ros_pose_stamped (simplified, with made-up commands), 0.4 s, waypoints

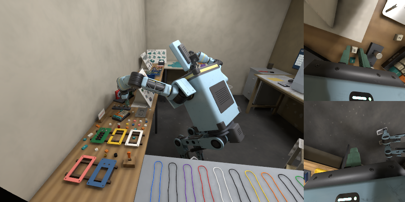R 461 -413 192, -1 0 -100, -98 22 1, 0. L 559 412 14, -11 -11 -99, -72 69 1, 26. Base. Camera -435 1009 645, 66 -60 -46, -68 -74 -1
right_pose: {position: {x: 0.4607, y: -0.4126, z: 0.1922}, orientation: {x: 0.625, y: -0.781, z: -0.001, w: 0.005}}
right_gripper: {position: 0.0000}
left_pose: {position: {x: 0.5593, y: 0.4123, z: 0.0135}, orientation: {x: 0.393, y: -0.916, z: 0.027, w: 0.073}}
left_gripper: {position: 0.0256}
base: {forward: 0.0000, left: 0.0000, turn_left: 0.000}

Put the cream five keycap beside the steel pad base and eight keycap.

right_pose: {position: {x: 0.4608, y: -0.4125, z: 0.1922}, orientation: {x: 0.625, y: -0.781, z: -0.001, w: 0.005}}
left_pose: {position: {x: 0.5591, y: 0.4119, z: 0.0141}, orientation: {x: 0.393, y: -0.916, z: 0.027, w: 0.073}}
left_gripper: {position: 0.0000}
base: {forward: 0.0001, left: -0.0001, turn_left: 0.000}
